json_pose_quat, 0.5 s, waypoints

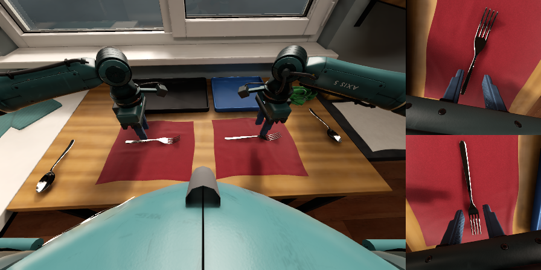R 436 -193 61, 1 -2 -100, 99 12 1, 34. L 413 188 63, -1 0 -100, -99 -12 0, 34. Base. Head 0 52. Camera 105 0 432, 62 0 -78, 0 -100 0
{"right": {"position": [0.436, -0.193, 0.061], "rotation": [0.011, 0.663, 0.748, -0.001], "gripper": 0.034}, "left": {"position": [0.413, 0.188, 0.063], "rotation": [0.001, 0.748, -0.664, -0.003], "gripper": 0.034}, "base": [0.000, 0.000, 0.000], "head": [0.001, 0.899]}

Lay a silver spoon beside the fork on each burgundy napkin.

{"right": {"position": [0.458, -0.290, 0.061], "rotation": [0.067, 0.432, 0.900, 0.002]}, "left": {"position": [0.383, 0.281, 0.065], "rotation": [0.001, 0.897, -0.441, -0.004]}, "head": [0.001, 0.898]}
